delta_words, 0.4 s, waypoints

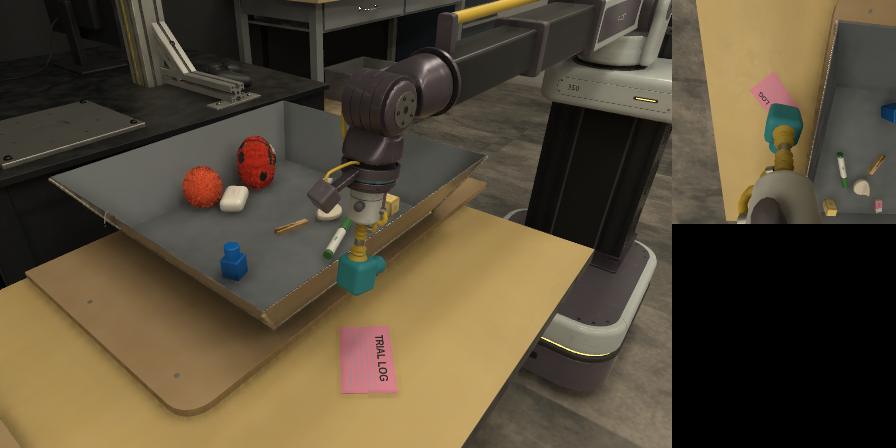R 25 356 506, -11 99 -12, -93 -6 37, 0. Camera 519, 0 52 85, 100 1 0

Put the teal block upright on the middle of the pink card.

R right 10 down 78 near 10 tipaway 7 tipright 6
